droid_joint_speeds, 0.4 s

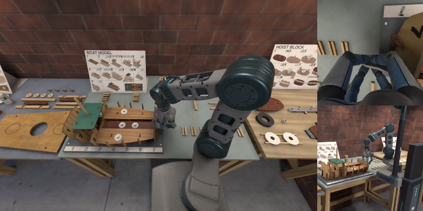R joints 18 -73 -3 136 8 54 5, 373 115 47, 0 -15 -99, 72 69 -11, 8, tips 0 -13 156, 13 0 156, 0 14 156, -14 0 156. Torso joints 579. Base. Head 0 52. Camera 16 163 665, 62 0 -78, 0 -100 0

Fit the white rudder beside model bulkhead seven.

[-0.01, 0.01, 0.09, 0.05, -0.02, -0.13, 0.02, 1.00, 0.000, 0.000, 0.000, 0.000, 0.000, 0.000, 0.000, 0.000, 0.000, 0.000, 0.000, 0.000, 0.000, 0.000, 0.000, 0.000, 0.00, 0.00]
